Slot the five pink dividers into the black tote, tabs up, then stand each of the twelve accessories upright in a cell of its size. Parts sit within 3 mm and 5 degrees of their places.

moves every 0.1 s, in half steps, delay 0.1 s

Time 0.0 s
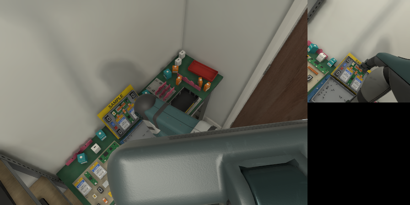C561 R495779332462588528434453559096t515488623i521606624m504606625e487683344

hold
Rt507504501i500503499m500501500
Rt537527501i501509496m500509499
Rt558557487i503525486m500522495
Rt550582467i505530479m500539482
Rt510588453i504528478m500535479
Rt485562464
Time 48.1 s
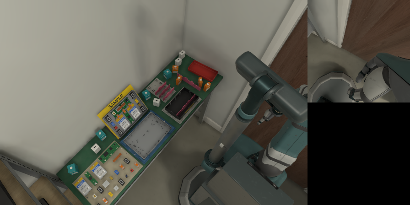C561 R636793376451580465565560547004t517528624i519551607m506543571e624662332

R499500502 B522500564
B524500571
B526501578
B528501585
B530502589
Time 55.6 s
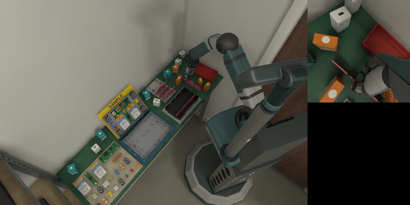C561 R543825473461580454552560560000t518543622i519553608m506543571e577696429

R500482500
R500466500
R500450500
R499436497500498500500
R497430490500492500500
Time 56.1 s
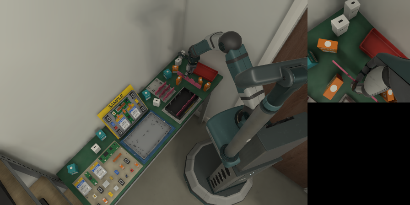C561 R543815472461580454552560561000t518543622i519553608m506543571e579690425

R490438475502478501500
R484450456502460501500
R474470429502436501500
R465484407502418501500
R456494389504402501500
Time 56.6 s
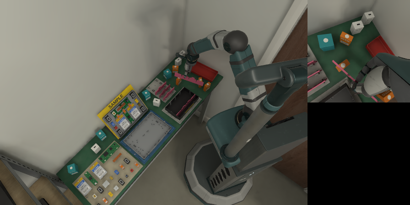C561 R539804458483581443520559578000t518543622i519553608m506543571e579680414

R455498380506392502500
R456502378506388500500
R458504384504392499500
R464512403504410499500
R473520425504432501500
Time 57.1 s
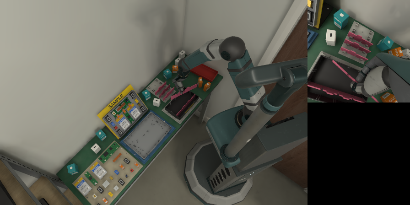C561 R530805429534583456447555565000t518543622i519553608m506543571e571675401

R486528457502460501500
R494528481500484500500
R498518495
hold
hold
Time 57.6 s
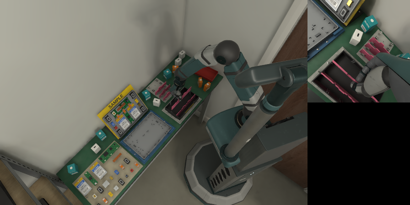C561 R529810423541584464436555555000t518543622i519553608m506543571e567677399

R500500500
R499502502
R500510500499498497500
R500516500497498497500
R500514500497498497500
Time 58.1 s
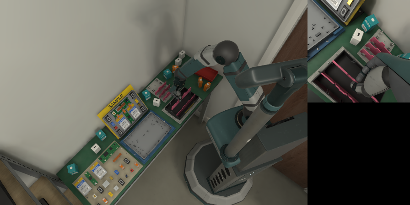C561 R529812423542583464437556554000t518543622i519553608m506543571e566679400

R500510500
R500506500
R500506500
R500508500
R500508500
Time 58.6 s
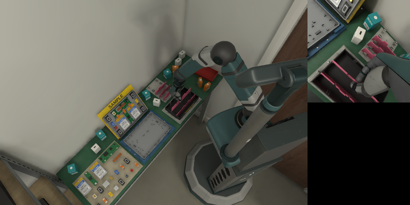C561 R528814423543582463437557553000t518543622i519553608m506543571e564680401

R502506501
hold
R502502501
R500504500
R500506500
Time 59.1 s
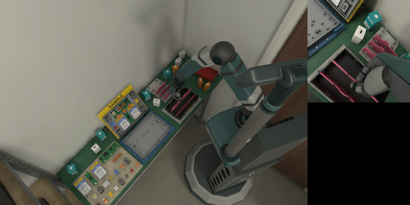C561 R529815423543582463437557553000t518543622i519553608m506543571e564681402

R500508500
R502510501
R502510501
hold
R500502500
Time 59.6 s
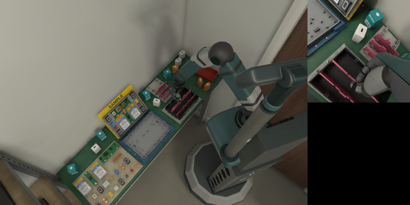C561 R529818424543582463437557553000t519543622i519553608m506543571e563682403

hold
hold
R500506500498500499500
R500512500497500497500
R498516499497500497500
R499516497497500497500
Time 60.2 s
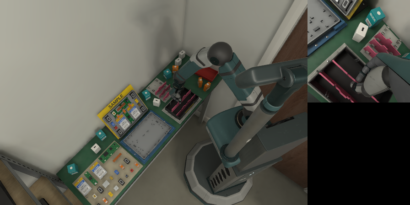C561 R529819424545581462438558552000t519543622i519553608m506543571e561684404

R501516498
R500516500499500497500
R500512500
R501508498
hold
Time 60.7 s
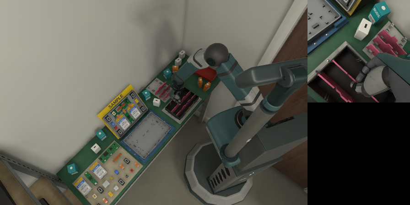C561 R529823423546580461439560551000t519543622i519553608m506543571e559687405

hold
hold
Rt504494500i500499500
Rt505494500
Rt506494500
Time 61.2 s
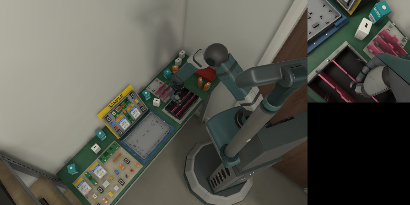C561 R529823423546580461439560551000t522539622i519553608m506543571e559687405

Rt503494500i500501500
Rt498493501
Rt495494501
Rt495494501
Rt497495500
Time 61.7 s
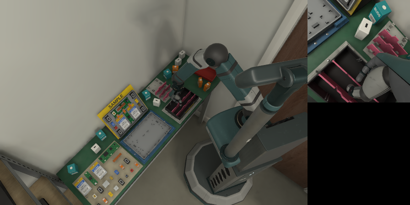C561 R529823423546580461439560551003t520530623i519553608m506543571e559687405

Rt498497500
hold
Rt499500500
Rt499501500
R500498500
R499488502
R499476504t499500500
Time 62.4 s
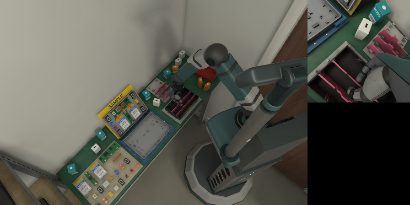C561 R529822423546580461439560551005t518528623i519553608m506543571e560686405

R499468502
R500468500
R501482498
R501498498
hold
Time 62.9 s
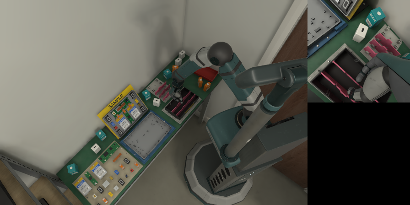C561 R529817423546580461439560551005t517528623i519553608m506543571e562683403

hold
hold
R496500505t499492499i500497499m500500504
R489500513t498481493i500497500
R474500527i500498500
R458502540t499488493m500501501
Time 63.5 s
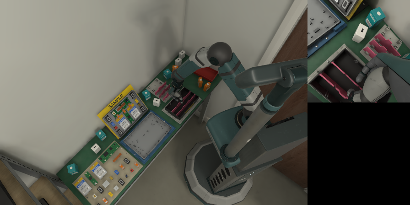C561 R527817425546580461439560551015t516517620i519551608m506543574e561685404

R445502555t500499491
R440500562500502500500t500503492
R440500562t500505493
R440500562t501505496
R438500561
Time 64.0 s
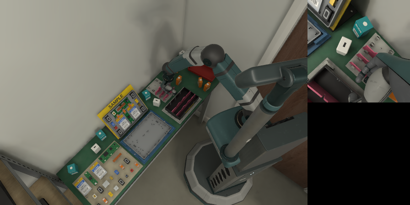C561 R512817439546579460440561552017t515515608i519551608m507544574e555696411

R438500561t501503499
R441502558t501506499
R450502550
R467504535t500505500
R481506519t500505500
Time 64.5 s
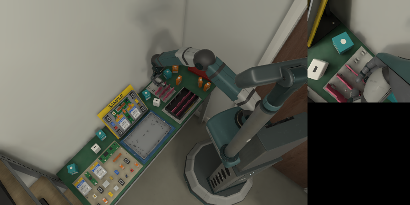C561 R498818454546579460440561552010t517523606i519551608m507544575e550710416

Rt500505500
R497502501t500505500
Rt501505500
Rt500505500
Rt500505500
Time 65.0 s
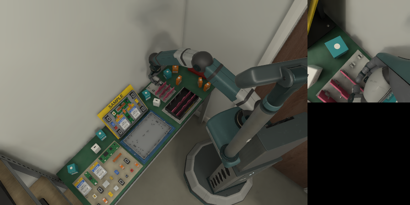C561 R496818455546580461440560552002t517531607i519551608m507544575e550711416

Rt500504508
Rt500506508
Rt500503508
Rt499499507
Rt499497506
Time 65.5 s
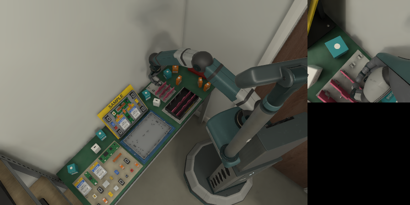C561 R496818455546580461440560552000t517537616i519551608m507544575e550711416

Rt499496505
Rt499496503
Rt499497503
Rt499497502
hold
Rt500498501
Rt500498501
hold
R502504501
R502516501t500499500
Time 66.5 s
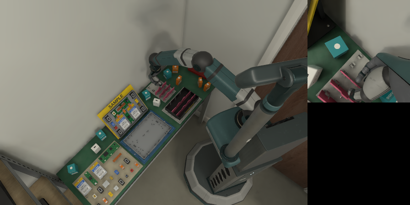C561 R496819455546580461440560552005t515528624i519551608m507544575e550711417

R502524501
R502526501
R503522499t500501500
R506518496
R506510494
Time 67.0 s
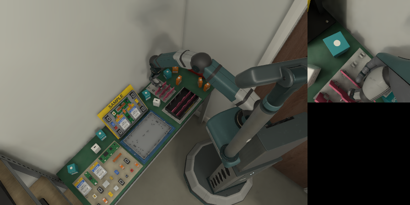C561 R497825455546580461440560552005t515528624i519551608m507544575e549715417

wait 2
R500500500
hold
Rt500495500
Rt499507500
Rt500511498
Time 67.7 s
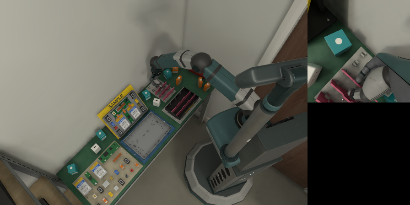C561 R497825455546580461440560552005t515527624i519551608m507544575e549714417

hold
Rt501511497
Rt502511497
Rt502511497
Rt502510497
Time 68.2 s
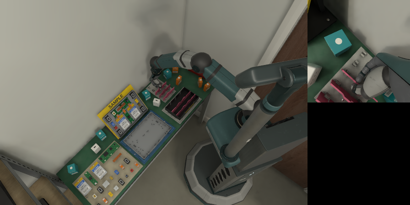C561 R497825455546580461440560552000t516541622i519552608m507544575e549714417

hold
Rt500509496
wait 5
R500498500
R500496500
R500492500
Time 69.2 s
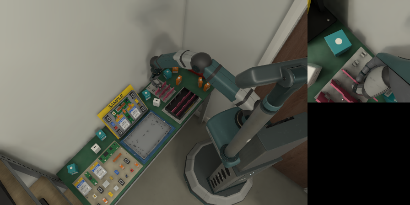C561 R497825455546580461440560552000t515542622i519553608m507544575e549714417

R502484501
R502472501
R505448498500498500500
R511428493500490500500
R529434483498468499500
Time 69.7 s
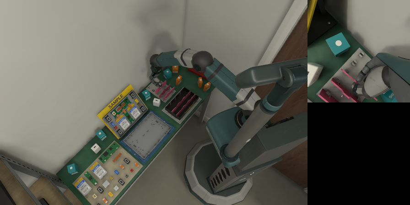C561 R498817454546580461439560551000t515542621i519553608m507544575e551706415

R552456472499446497500
R573480462497426497500
R584492455496414499500
R591498452496408499500
R592500450494408498500
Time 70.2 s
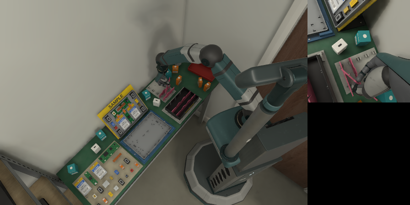C561 R515809447561579493421561508000t515542621i519553608m507544575e559690409

R594500450494408498500
R593500452494412498500
R590502455494416498500
R579504462494428498500
R554510474496450499500
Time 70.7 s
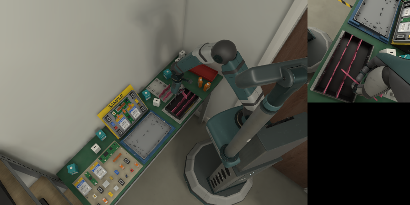C561 R538809436550579535440561448000t515542621i519553608m507544575e568678402

R531516485496472499500
R512512496
hold
hold
hold
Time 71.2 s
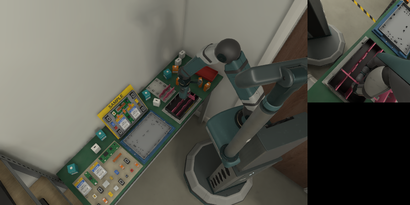C561 R544811434543580542451560437000t515542621i519553608m507544575e569678402

R500504500501502503500
R502508501503502503500
R504508501504502506500
R504508501
R502506501503500503500
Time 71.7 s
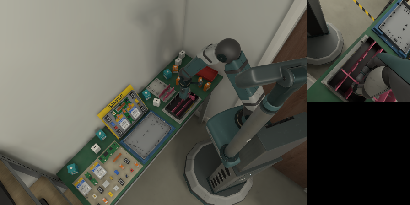C561 R544813434542580544448560439000t515542621i519553608m507544575e569678402

R499506502
R500506500
R500508500
R500508500
R500508500
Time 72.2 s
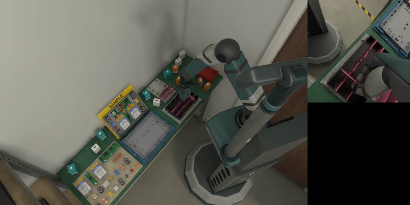C561 R544815434541580544448560439000t515542621i519553608m507544575e568679403

hold
R499502502
R499502502
hold
R500504500
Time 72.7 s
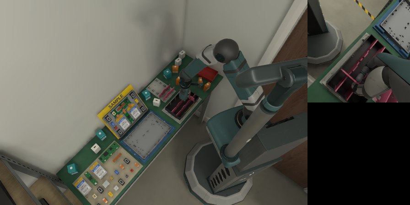C561 R544816435541580544448560439000t515542621i519553608m507544575e568679403

R500506500
R500510500
R500512500
R500508500
hold
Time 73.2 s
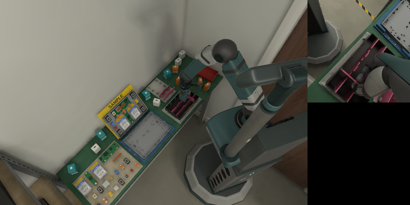C561 R544818435541580544448560439000t515542621i519553608m507544575e566681404

hold
hold
R500506500
R503510499
R503514499501500503500
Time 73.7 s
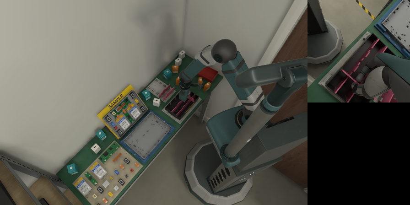C561 R544819434541580544448560439000t515542621i519553608m507544575e566681405

R503516499
R503516499
R502516501
R500512500
R500508500
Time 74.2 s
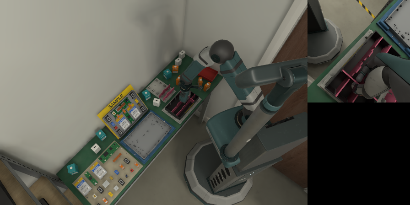C561 R545823434540580545447560440000t515542621i519553608m507544575e564684406

hold
Rt505507497
Ri500499500
Rt505507497
Rt504507497
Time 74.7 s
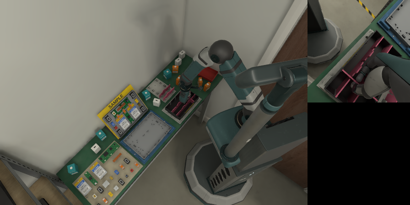C561 R545823434540580545448560440000t517542621i519553608m507544575e564684407

Rt504496500i500499500
Rt502498499
Rt501498499
Rt500498499
Rt500498499i500501500
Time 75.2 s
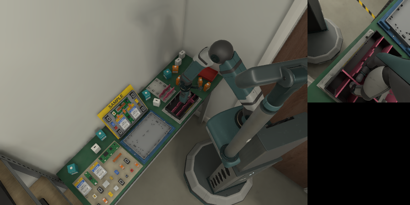C561 R545823434540580545448560440000t520539621i519553608m507544575e564684407

Rt500496499
Rt500493501
Rt501491502
hold
hold
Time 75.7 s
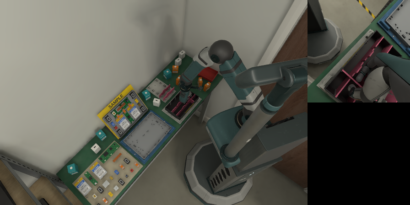C561 R545823434540580545448560440004t520530622i519554608m507544575e564684407

R499488497t500499501
R499474497
R499462497t499499501
R502460501500500500500t498499501
R501480503
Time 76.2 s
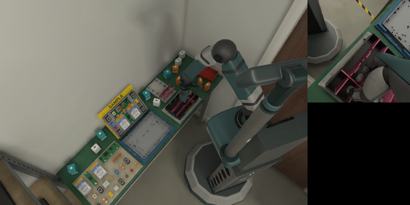C561 R544817434540580545447560440006t520528623i519554608m507544575e567679403

R503504503
R501512503t499500500
hold
Rt499500500
hold
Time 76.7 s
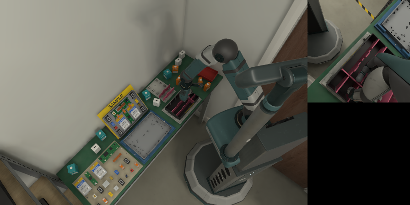C561 R545817434540580545447560440006t518528623i519554608m507544575e567680404

R498498499500502500500t498492499i500497499
R493492502500506500500t497481492
R485486505500514500500t498483493
R463488515500536500500t499489493i500499500
R443492524500558500500t500500491
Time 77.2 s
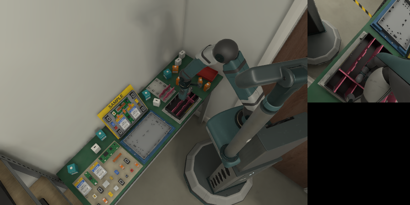C561 R541815435545580540440560447021t515511616i519551608m507544575e566680404

R427498534500574500500t500504492
R422500536500582500500t501505493
R420500535502586501500t501505496
R420500535502586501500
R422500536502586501500t500505499
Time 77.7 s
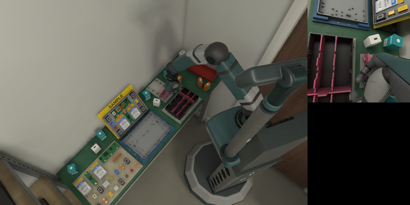C561 R522815443561580499420561500015t516518607i519551608m507544575e559690409

R423500537502588501500t500506500
R430502535502582501500
R441506530502572501500t501505500
R459516520502550501500t501505500
R477522511502528501500t501505500
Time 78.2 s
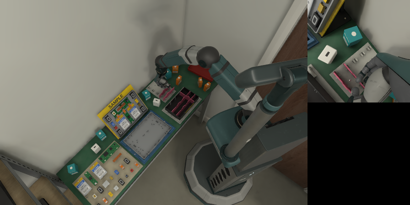C561 R505816449548580463437561549006t517526607i519551608m507544575e553701414

R490516503500512500500t501505500
Rt500505500
Rt500506500
Rt500506499
Rt500500507
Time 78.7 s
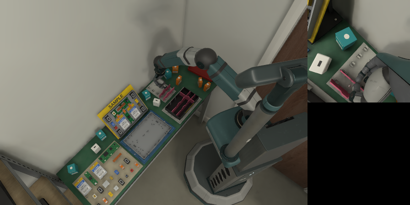C561 R503818449546580460440561552000t518534607i519551608m507544575e552704414

Rt500505508
Rt500503508
Rt499500507
Rt499497506
Rt499496505
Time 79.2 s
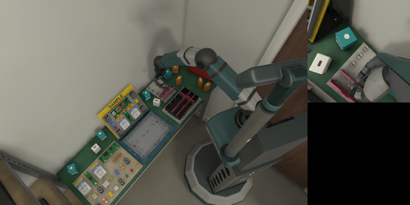C561 R503818449546580460440561552000t517533621i519551608m507544575e552703414

Rt499496504
Rt499497503
Rt499497502
Rt499497501
hold
Rt500498501
hold
R500502500t501500500
R502512501t500499500
R502522501
R500526500t499500500
